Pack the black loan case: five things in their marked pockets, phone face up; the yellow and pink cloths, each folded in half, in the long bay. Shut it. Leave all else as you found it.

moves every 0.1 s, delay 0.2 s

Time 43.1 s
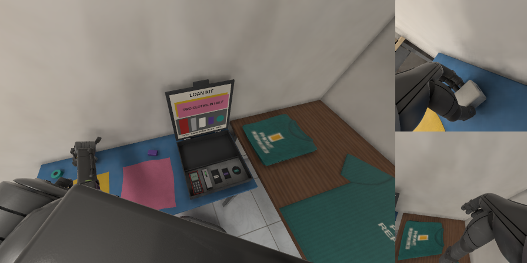C554 R584505326500600500528500596081t513490603i518589604m503590605r489590602l476588586e595493237 L356682325500600500599500489035t513487605i518440606m503438605r489441602l477438592e418621259 E516554

Li500509498
Li500510498m500506499l500501500
Ll500501500
hold
L500494499m500506498
L500484499
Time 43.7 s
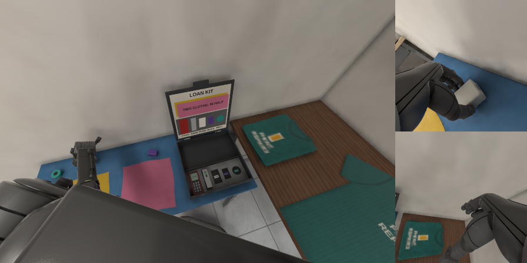C554 R584505326500600500528500596081t513490603i518589604m503590605r489590602l476588586e595493237 L356682325500600500599500489031t514483605i518440605m503440605r490440602l477444592e418621259 E516554

L503471499500501500500
L508460498500503500500e498502485
L520457496500507500500e501504478
L535461495500513500500e506506470
L552471492500519500500e513508463
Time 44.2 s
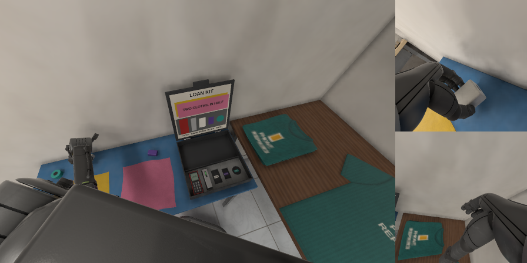C554 R584505326500600500528500596081t513490603i518589604m503590605r489590602l476588586e595493237 L357673325500600500599500487031t514484605i518440605m503440605r490441602l477444592e418621256 E516554

L566483491500525500500e517507457
L575492489500530499500
L579497489500534499500e511499451
L581499489500536499500e497492452
L581500488500538499500e490488456
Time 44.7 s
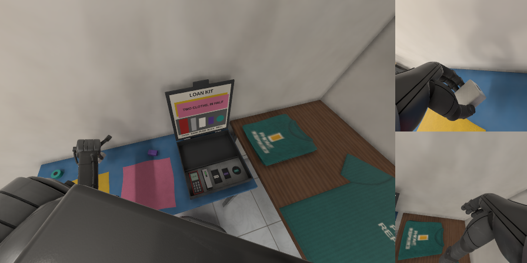C554 R584505326500600500528500596081t513490603i518589604m503590605r489590602l476588586e595493237 L380664322499600500590501457031t514484605i518440605m503440605r490441602l477444592e423624241 E516554

L582501488499540499500e488486462
L582501488499542498500
L581500488499544499500
L581500488500545498500
L581500488500545498500
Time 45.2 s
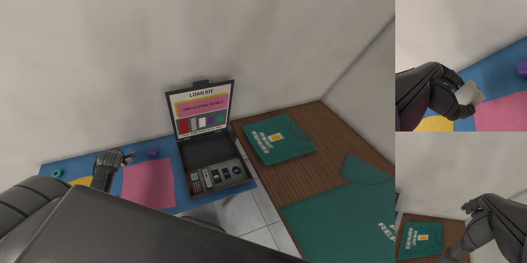C554 R584505326500600500528500596081t513490603i518589604m503590605r489590602l476588586e595493237 L413664318499600500554501416031t514484605i518440605m503440605r490441602l477444592e421620224 E516554

L581500488500546498500t500481495m501506498r500502500
L581500488500546499500
L580500488500546499500
L580500488500545499500
L580500488499545499500
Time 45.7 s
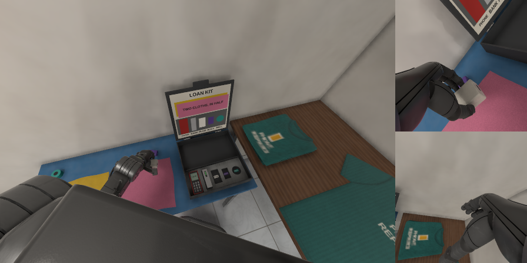C554 R584505326500600500528500596081t513490603i518589604m503590605r489590602l476588586e595493237 L447664314499600500493500400031t514483604i518440605m504440605r490440602l477444592e414616222 E516554

L580500488499544499500
L579500488499542499500
L579500488500540498500
L579500488500538499500
L579500488500536499500
